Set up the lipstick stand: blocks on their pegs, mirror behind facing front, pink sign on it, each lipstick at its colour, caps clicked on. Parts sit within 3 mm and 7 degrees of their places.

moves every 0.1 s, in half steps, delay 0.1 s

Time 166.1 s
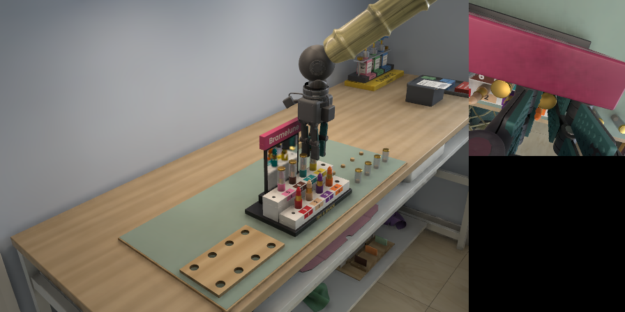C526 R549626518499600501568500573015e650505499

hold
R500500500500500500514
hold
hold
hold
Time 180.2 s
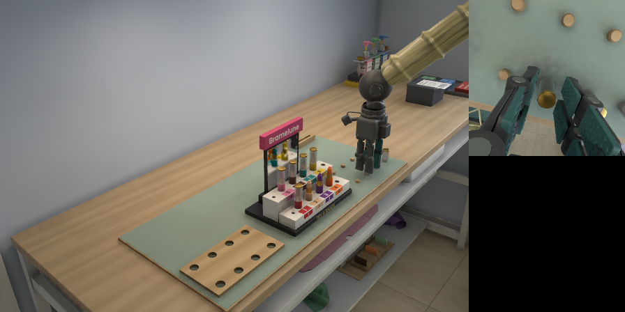C526 R593650540500600501568500573029e683518510

hold
R499498499500500500471
hold
hold
hold
R501496499
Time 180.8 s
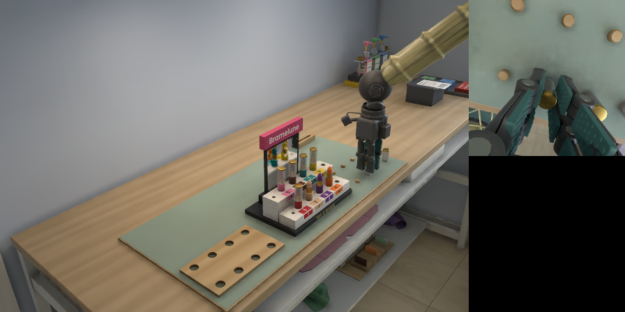C526 R593649540500600500568500573016e683518510

R499482499
R496464496
R483442483e507478479
R467430468e497470475
R450430451e479464473
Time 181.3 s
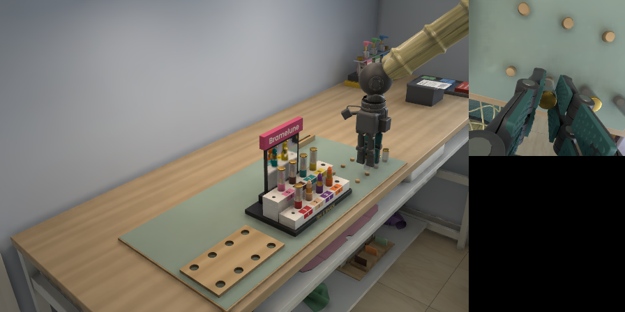C526 R591640538499600501568500573015e684513506

R437440438e464464473
R430450434e450466474
R426456430e446470475
R424464429e440472478
R424470426e436474477
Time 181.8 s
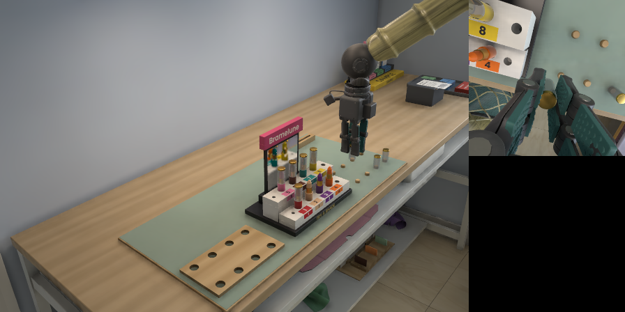C526 R573626521500600501568499573015e671503498

R421476426e433478477
R421480426e430482477
R423488427e428484477
R427494431e429488478
R439502443e436494482
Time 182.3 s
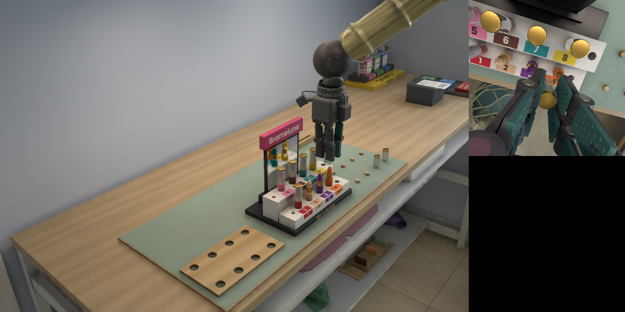C526 R553621501500600501568499573015e651498491

R451510455e448498488
R471518472e463502495
R486518486e477504500
R494512494e489504503
hold
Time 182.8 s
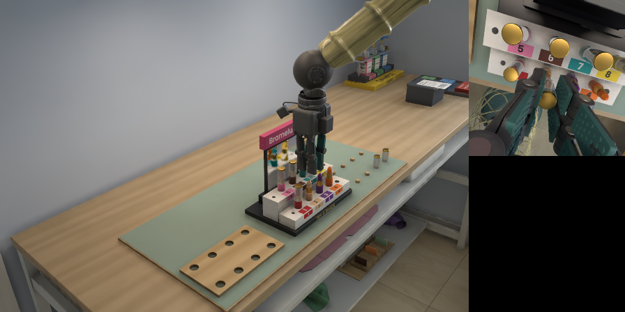C526 R543624493500600501568500573015e642498489

hold
hold
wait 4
R500514500
R500526500
R500528500
